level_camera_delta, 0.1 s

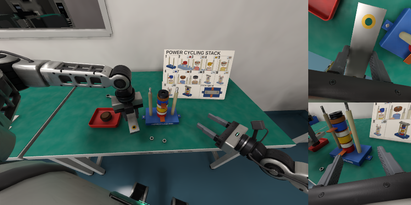R 214 360 240, -60 17 78, 79 0 61, 68. L -104 386 282, 0 100 0, 95 0 32, 40. Base. Head 17 46. Camera 489, 0 72 70, 100 0 0

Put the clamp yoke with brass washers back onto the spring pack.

R500500500 L510453490500477500490 B500500500 E499499
